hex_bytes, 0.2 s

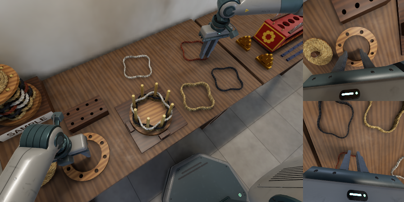R 301 620 587, 0 100 -1, -96 0 -30, 22. L -236 657 95, -1 100 0, 94 0 33, 50. Base. Camera 701, 5 89 45, 100 -5 0

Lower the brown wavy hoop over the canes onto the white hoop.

6A666F8D47FA7F686BD358008008008008008009C8800800800
